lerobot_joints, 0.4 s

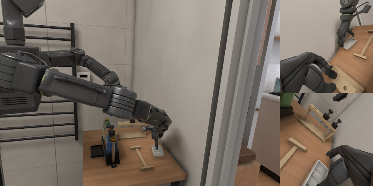R joints 74 24 -106 53 130 -34 -65, 632 -105 56, 9 3 -100, 38 92 6, 81, tips 13 -10 103, 20 89 104, 5 90 105, -8 34 55, -18 33 50. L joints 99 41 -117 105 61 -41 54, 550 110 180, -2 0 -100, -89 46 2, 38, tips 12 -14 104, 20 -65 106, 5 -64 106, -9 -33 55, -18 -33 50. Torso joints 784. Base. Camera 156 -821 517, 45 86 -23, 89 -45 4
{"right_j1.pos": 74.2, "right_j2.pos": 24.3, "right_j3.pos": -105.6, "right_j4.pos": 53.0, "right_j5.pos": 129.8, "right_j6.pos": -34.0, "right_j7.pos": -65.2, "right_grip.pos": 100, "right_thumb_x.pos": 12.5, "right_thumb_y.pos": -10.3, "right_thumb_z.pos": 103.1, "right_index_x.pos": 19.6, "right_index_y.pos": 89.1, "right_index_z.pos": 104.3, "right_middle_x.pos": 5.3, "right_middle_y.pos": 89.5, "right_middle_z.pos": 105.0, "right_ring_x.pos": -8.1, "right_ring_y.pos": 33.7, "right_ring_z.pos": 55.4, "right_little_x.pos": -17.7, "right_little_y.pos": 32.6, "right_little_z.pos": 49.8, "left_j1.pos": 99.1, "left_j2.pos": 40.6, "left_j3.pos": -117.3, "left_j4.pos": 105.0, "left_j5.pos": 60.6, "left_j6.pos": -40.9, "left_j7.pos": 53.7, "left_grip.pos": 47, "left_thumb_x.pos": 12.4, "left_thumb_y.pos": -14.1, "left_thumb_z.pos": 104.4, "left_index_x.pos": 20.1, "left_index_y.pos": -64.9, "left_index_z.pos": 105.8, "left_middle_x.pos": 5.2, "left_middle_y.pos": -64.3, "left_middle_z.pos": 105.5, "left_ring_x.pos": -8.5, "left_ring_y.pos": -33.5, "left_ring_z.pos": 55.4, "left_little_x.pos": -18.1, "left_little_y.pos": -33.1, "left_little_z.pos": 50.2, "t1.pos": 783.9, "forward.pos": 0.0, "left.pos": 0.0, "turn_left.pos": 0.0}

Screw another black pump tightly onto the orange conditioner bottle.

{"right_j1.pos": 74.3, "right_j2.pos": 24.4, "right_j3.pos": -105.7, "right_j4.pos": 53.2, "right_j5.pos": 129.8, "right_j6.pos": -34.0, "right_j7.pos": -65.0, "right_grip.pos": 100, "right_thumb_x.pos": 12.6, "right_thumb_y.pos": -10.4, "right_thumb_z.pos": 103.0, "right_index_x.pos": 19.6, "right_index_y.pos": 89.7, "right_index_z.pos": 103.7, "right_middle_x.pos": 5.3, "right_middle_y.pos": 89.6, "right_middle_z.pos": 105.0, "right_ring_x.pos": -8.1, "right_ring_y.pos": 33.6, "right_ring_z.pos": 55.4, "right_little_x.pos": -17.5, "right_little_y.pos": 32.6, "right_little_z.pos": 49.6, "left_j1.pos": 93.8, "left_j2.pos": 30.1, "left_j3.pos": -113.3, "left_j4.pos": 95.5, "left_j5.pos": 50.6, "left_j6.pos": -61.2, "left_j7.pos": 88.1, "left_grip.pos": 47, "left_thumb_x.pos": 12.0, "left_thumb_y.pos": -14.3, "left_thumb_z.pos": 104.6, "left_index_x.pos": 20.1, "left_index_y.pos": -65.0, "left_index_z.pos": 105.7, "left_middle_x.pos": 5.2, "left_middle_y.pos": -64.4, "left_middle_z.pos": 105.5, "left_ring_x.pos": -8.6, "left_ring_y.pos": -33.4, "left_ring_z.pos": 55.4, "left_little_x.pos": -17.9, "left_little_y.pos": -33.1, "left_little_z.pos": 50.3, "t1.pos": 783.2, "forward.pos": -0.1, "left.pos": 0.2, "turn_left.pos": 0.0}
